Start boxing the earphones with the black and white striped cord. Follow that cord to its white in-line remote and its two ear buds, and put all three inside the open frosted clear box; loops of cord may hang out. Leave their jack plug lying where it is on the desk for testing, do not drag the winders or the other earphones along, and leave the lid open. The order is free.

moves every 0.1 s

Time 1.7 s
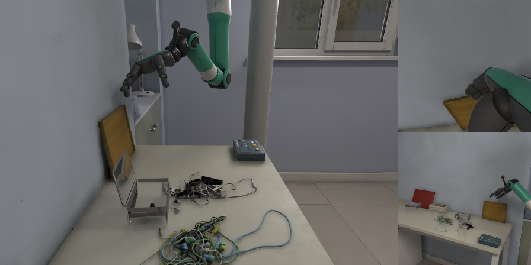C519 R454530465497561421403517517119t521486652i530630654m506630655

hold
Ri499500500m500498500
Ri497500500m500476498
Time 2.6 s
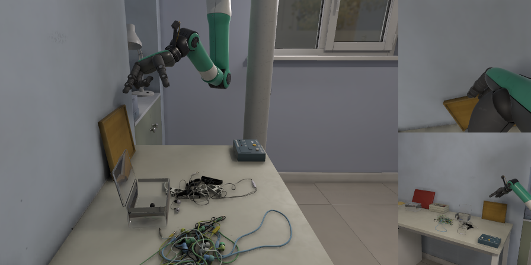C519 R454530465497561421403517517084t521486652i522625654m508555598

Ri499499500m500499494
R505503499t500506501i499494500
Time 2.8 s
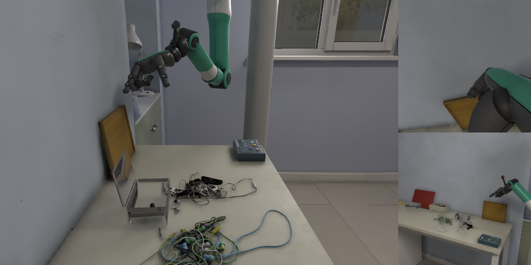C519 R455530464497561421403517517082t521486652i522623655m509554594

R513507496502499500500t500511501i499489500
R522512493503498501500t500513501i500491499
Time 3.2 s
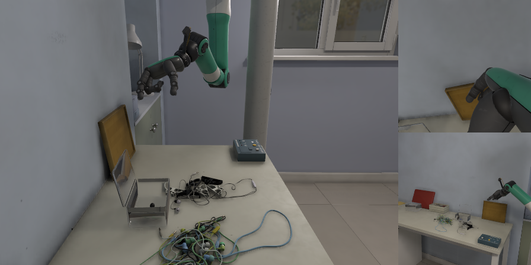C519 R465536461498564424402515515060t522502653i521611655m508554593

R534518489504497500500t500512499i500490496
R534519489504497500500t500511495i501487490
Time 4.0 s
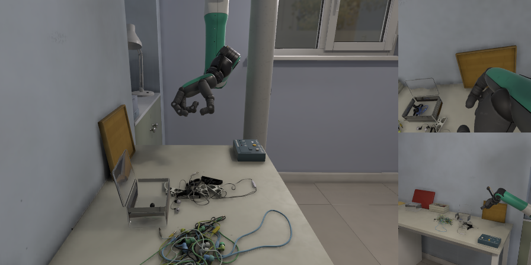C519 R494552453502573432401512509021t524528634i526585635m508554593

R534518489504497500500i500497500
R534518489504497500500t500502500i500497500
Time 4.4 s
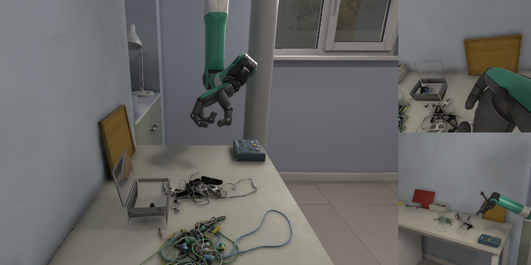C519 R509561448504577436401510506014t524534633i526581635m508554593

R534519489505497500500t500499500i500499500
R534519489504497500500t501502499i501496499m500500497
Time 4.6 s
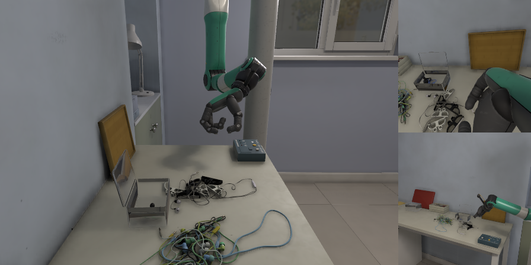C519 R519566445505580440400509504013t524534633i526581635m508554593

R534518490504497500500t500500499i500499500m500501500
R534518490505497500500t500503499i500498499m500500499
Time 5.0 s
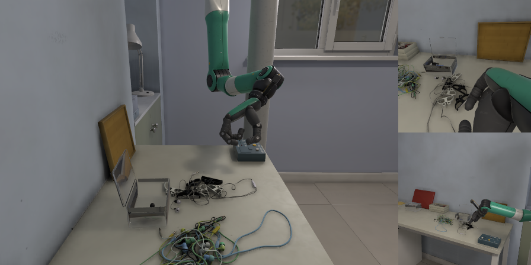C519 R534575441507583445400508500011t524536633i526580635m508554592

R521511493503498499500
R512507496
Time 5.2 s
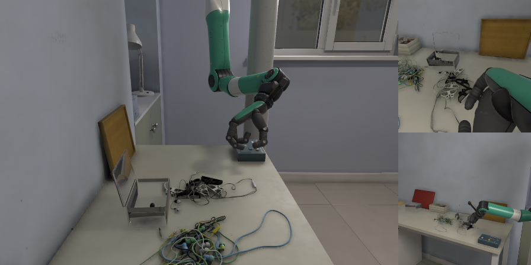C519 R538577440507584447400508499012t524536634i526581636m508554593

R505502499
hold
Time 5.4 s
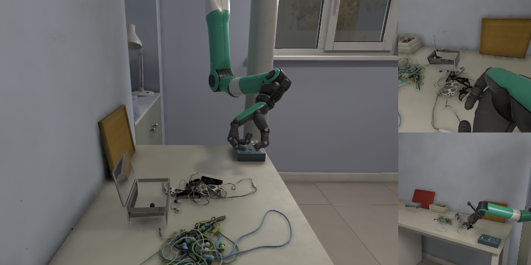C519 R539577440508585447400508499012t524536634i526581636m508554593

hold
R500501499501500500500
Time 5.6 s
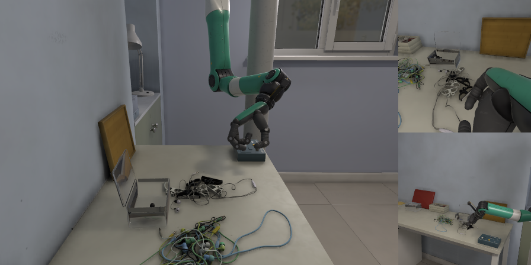C519 R539577440508585447400509499012t524536634i526581636m508554593

R500504496505499501500
R501508492509499503500
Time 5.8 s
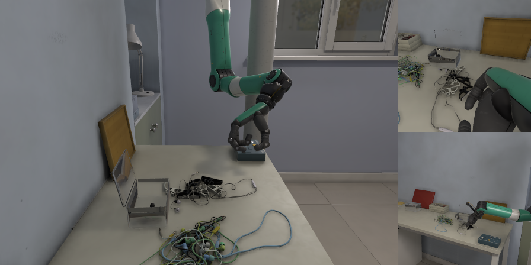C519 R539578439508586450400508499012t524536634i526581636m508554593

R502512488513500504500
R502515485516500504500
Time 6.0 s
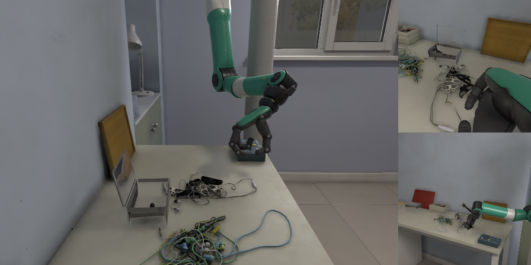C519 R539582436504592461400504499012t524536634i526581636m508554593

R502515485518500504500
R503515485518500505500
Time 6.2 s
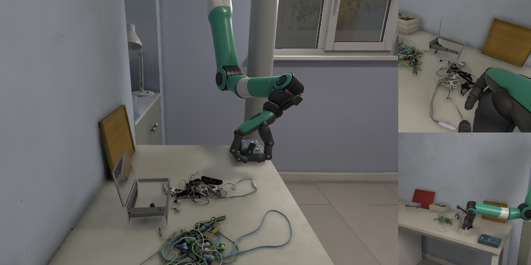C519 R539586433501597474400501500012t524536634i526581636m508554593

R503515484517500505500
R502516485517500504500
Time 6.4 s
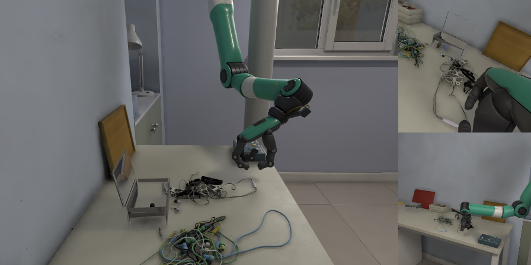C519 R540589431498599484400498500012t524536634i526581636m508554593

R501516488514499503500
R501516492510499502500
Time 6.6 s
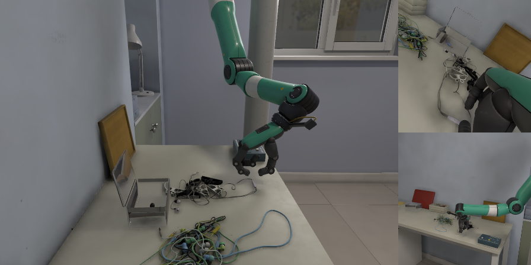C519 R540593428495600497400495499012t524536634i526581636m508554593

R501515496505500501500
R501513499
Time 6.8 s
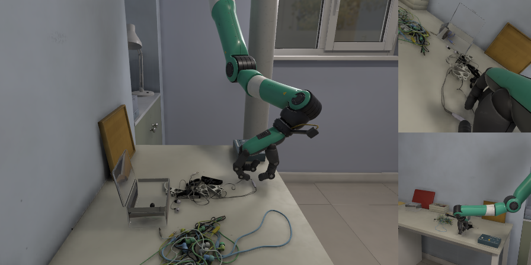C519 R540596428494600500400494499012t524536634i526581636m508554593

R500511500
R500509500
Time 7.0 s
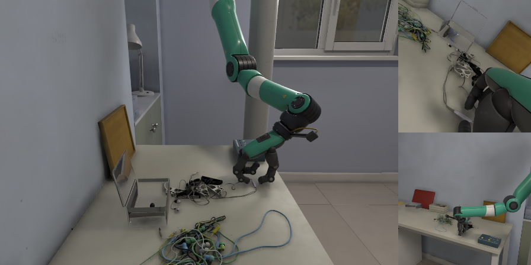C519 R540599428494600500400494499012t524536634i526581636m508554593

R500506500
hold
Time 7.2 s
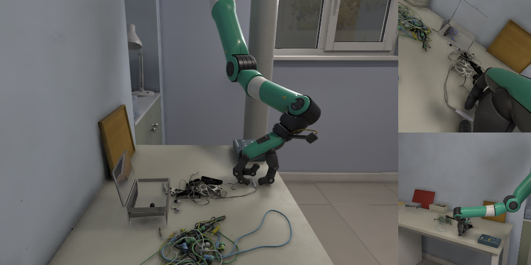C519 R540600428495600500400495499011t524536633i526581636m508554593

Rt500499500
hold
Ri499501499
R500502500
R500504500
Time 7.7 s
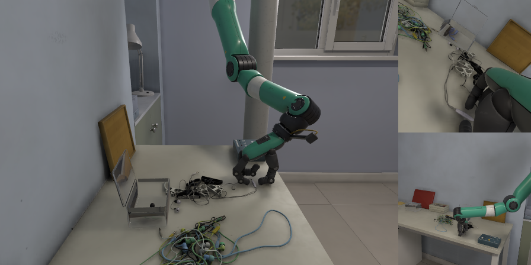C519 R540600428495600500400495499011t524536632i526581635m508554593

hold
Rt501498502i500500501
hold
Ri500499501
Rt501501502i500498501
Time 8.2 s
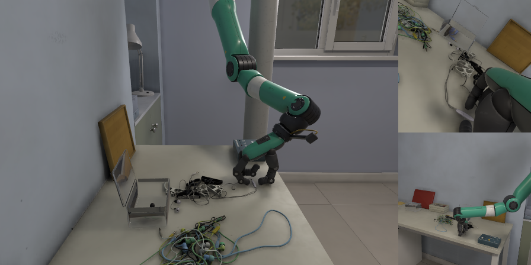C519 R540600428495600499400495499011t523536632i526581635m508554593

Rt501504501i501495500
hold
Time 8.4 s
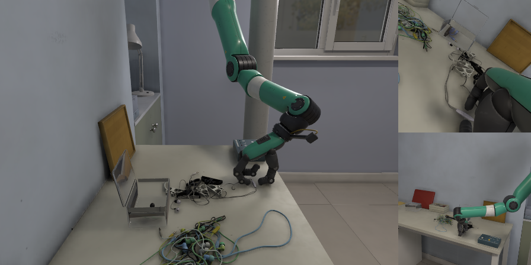C519 R540600428495600499400495499010t523537633i526580635m508554593

Ri501495500
Ri500496500
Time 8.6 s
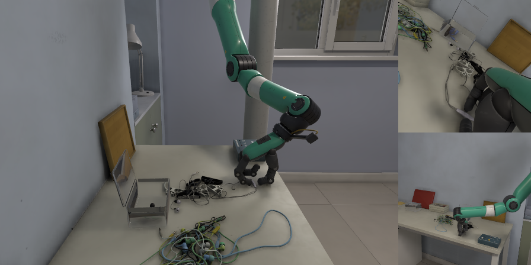C519 R540600427495600499400495499005t524539633i527576635m508554593

Ri500496501
Rt500502501i500496501
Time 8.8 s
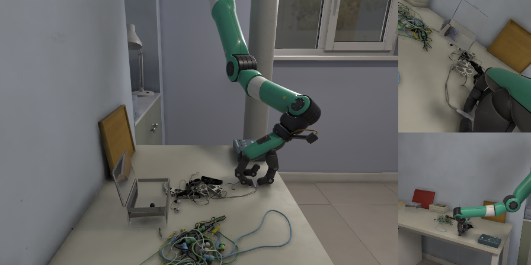C519 R540600427495600499400495499003t524540633i527573635m508554593

Rt500503501i500496501
R499504502t500504500i500495500
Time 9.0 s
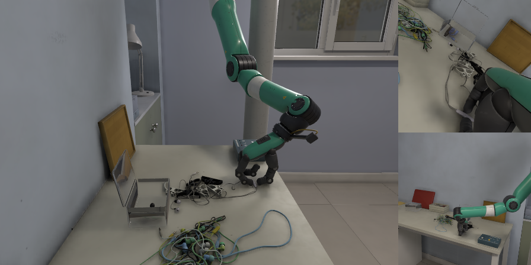C519 R540600427495600499400495499001t524541633i527571635m508554593

Rt501504500i501495500
Rt500504500i500495500
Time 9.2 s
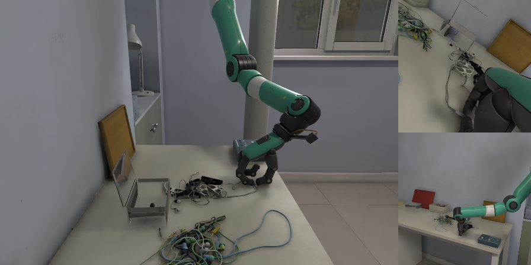C519 R540600427495600499400495499000t524543633i527569635m508554593

Rt500503501
Rt500499500i499500500
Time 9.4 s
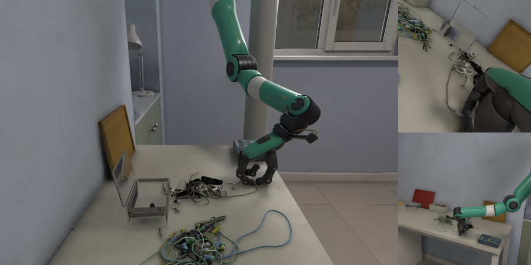C519 R540600427495600499400495499000t524544633i527567635m508554593

Rt501502499i501498499m500500497
Rm500499496
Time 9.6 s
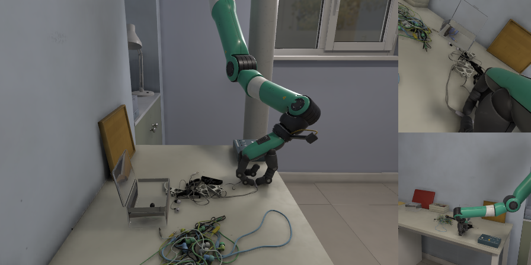C519 R540600428495600499400495499000t524544632i528567635m508554591

R500500502t501503499i501497499
R500496501i500497499m500500496
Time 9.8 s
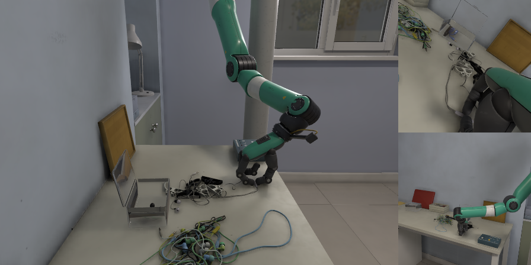C519 R540600428495600500400495499000t524544633i528567635m508553589

R500493501t500503499m500500496
R500491500
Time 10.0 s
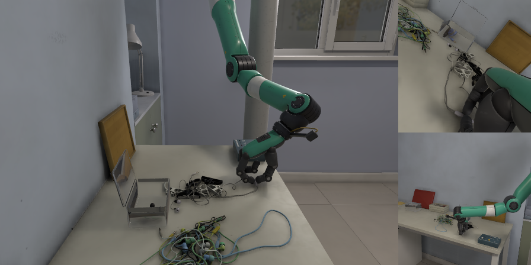C519 R540598428495600500400495499000t524544633i528567635m508554586

R500489500t500504499i500496499m500500496
R500488500
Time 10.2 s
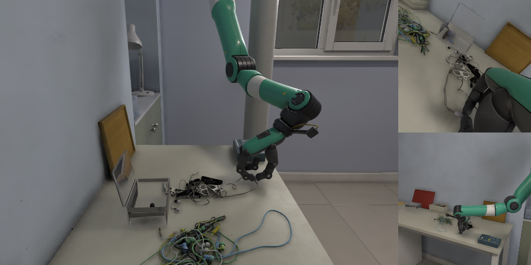C519 R540595428495600500400495499000t524544633i528567635m509554584

R500492500i501496498m500500496
hold
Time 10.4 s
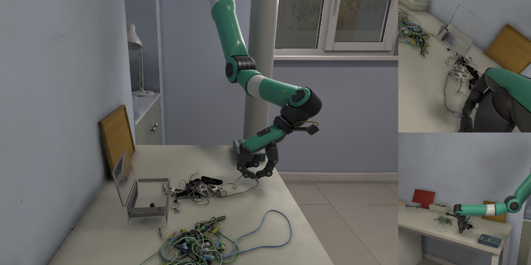C519 R540594428495600500400495499000t524544633i528567635m509554582

Rm500501497
hold
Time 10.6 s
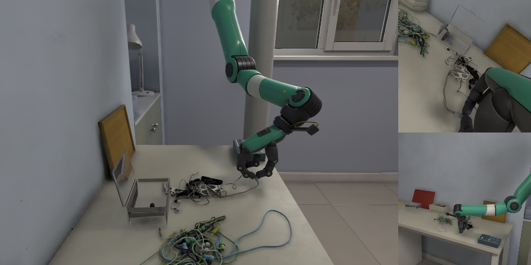C519 R540594428495600500400495499000t524544633i528567635m509554581

R499498500
R496491499499499501500t501504498m500501498
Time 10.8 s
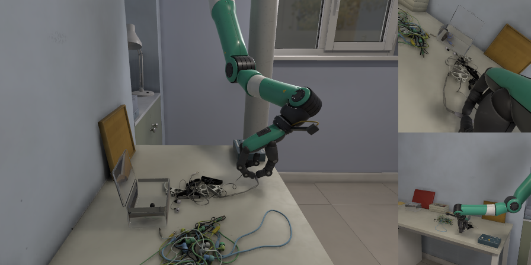C519 R540593428494600500400494498000t524544633i528567635m509555580

R493482498497498501500
R488470496494498502500
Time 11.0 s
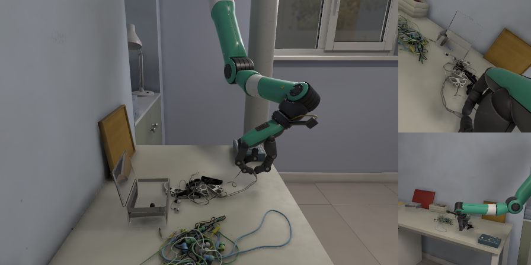C519 R538588427494600496400494497000t524544633i528567635m509556579

R483460495492497503500
R479455494492497503500
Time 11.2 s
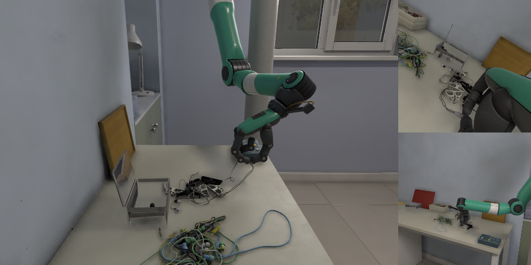C519 R534579426492599490401491495000t524544633i528567635m509556578

R476454493491497503500
R473456491491496503500
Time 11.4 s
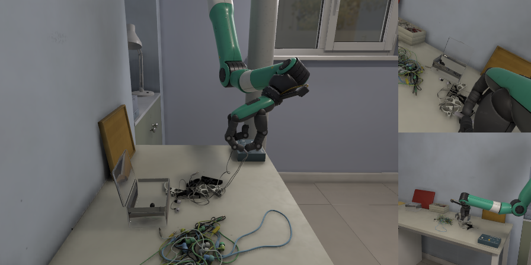C519 R530571424491598484401490494000t524544633i528567635m509556578

R470459490491496504500
R467461489491497504500
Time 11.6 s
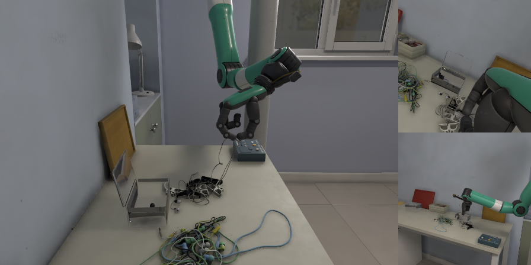C519 R521560421489596476401486491000t524544633i528567635m509556578

R464463488491497504500
R462464487490496504500
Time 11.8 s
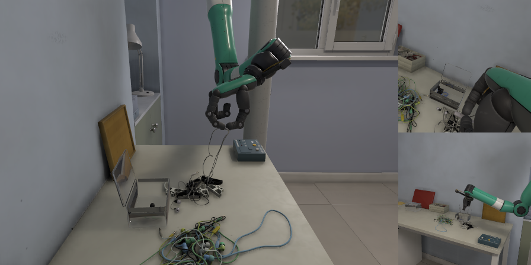C519 R515553419487595471402484490000t524544633i528567635m509556578

R462465487490496504500
R462466488490497503500
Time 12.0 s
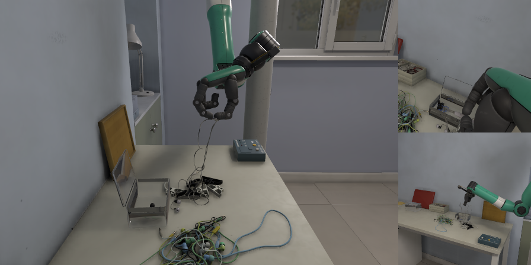C519 R504543415486591462403480488000t524544633i528567635m509556578

R463466488490497503500
R463465488491496504500
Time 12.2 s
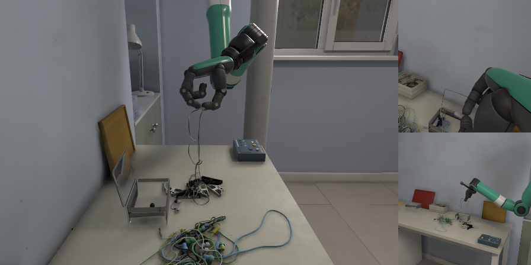C519 R496536412485588455404477487000t524544633i528567635m509556578

R464464488491496504500
R467461489490497504500
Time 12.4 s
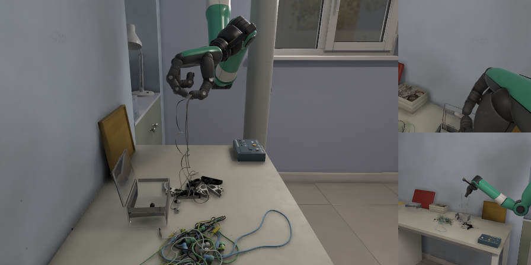C519 R488528409484585449405474485000t524544633i528567635m509556578

R472457491491497503500
R481453494494498502500
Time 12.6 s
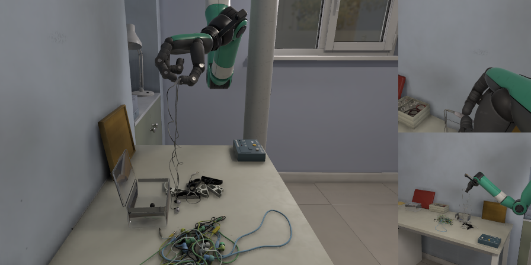C519 R484520408484582445405472485000t524544633i528567635m509556578

R488449496
R495447498
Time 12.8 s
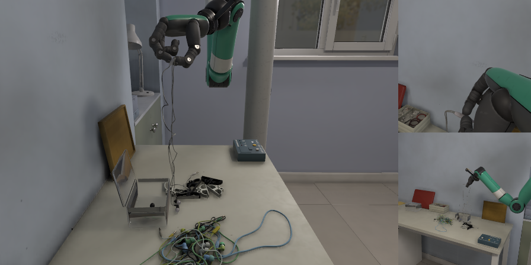C519 R481506406484581443406470485000t524544633i528567635m509556578

R498447499
R500449500
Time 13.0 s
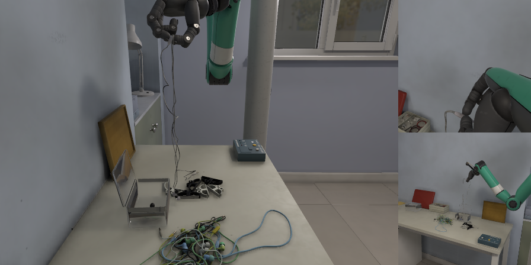C519 R480497406484581443406470485000t524544633i528567635m509556578

R499453500
R495464499
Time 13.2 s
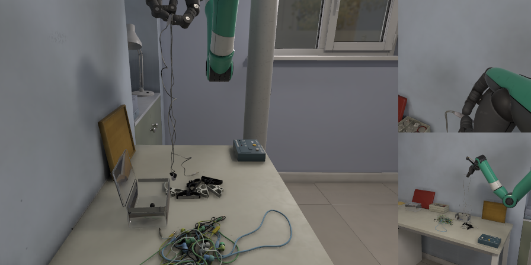C519 R480484406484580443406470485000t524544633i528567635m509556578

R490477498
R487489498
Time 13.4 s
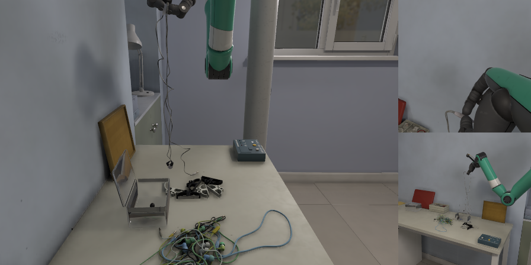C519 R478481406484581443406470485000t524544633i528567635m509556578

R487496498
R488500498
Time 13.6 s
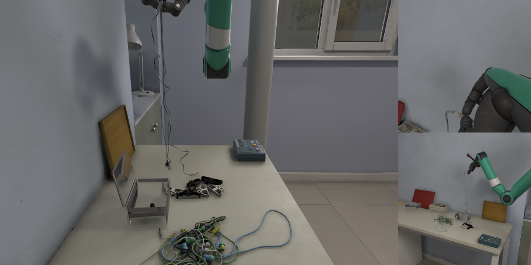C519 R474480406484581443406470485000t524544633i528567635m509556578

R488500499
R487500499
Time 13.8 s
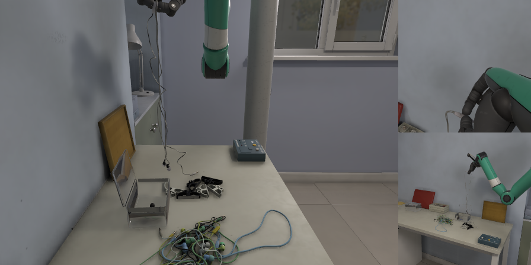C519 R472480405484581443406470485000t524544633i528567635m509556578

R487500499
R488500498
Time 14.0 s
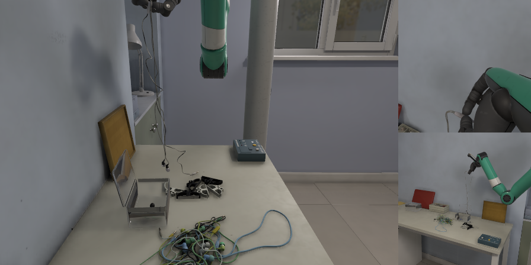C519 R469480405484581443406470485000t524544633i528567635m509556578

R488500498
R488500498
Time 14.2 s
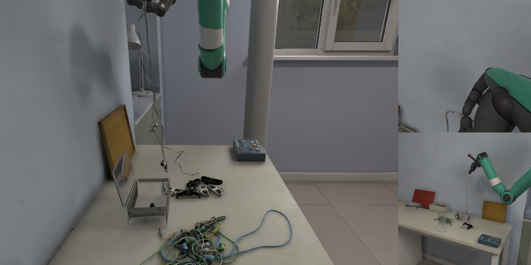C519 R466480404484581443406470485000t524544633i528567635m509556578

R489499499
R492499500
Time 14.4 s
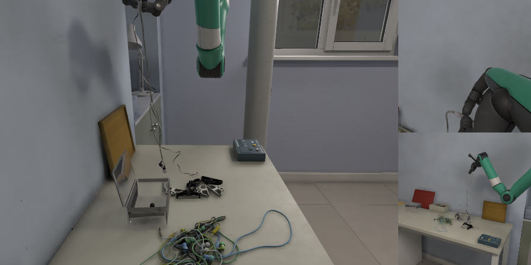C519 R464480404484581443406470485000t524544633i528567635m509556578

hold
hold
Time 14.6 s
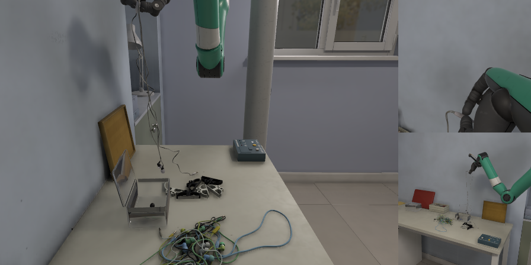C519 R464480404484581443406470485000t524544633i528567635m509556578

hold
hold
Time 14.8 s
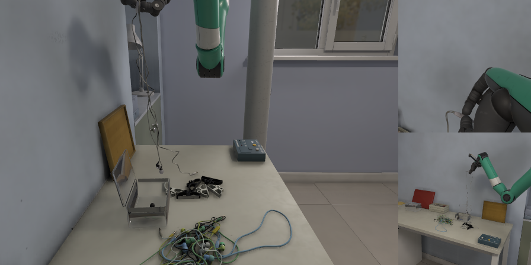C519 R464480404483581443406470485000t524544633i528567635m509556578

hold
hold
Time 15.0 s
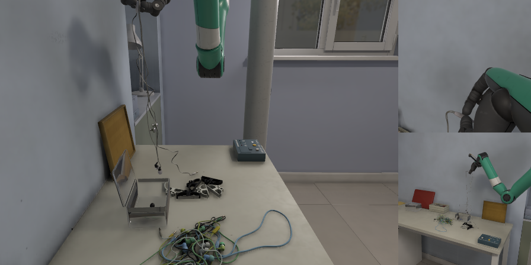C519 R464480404483581443406470485000t524544633i528567635m509556578

hold
hold
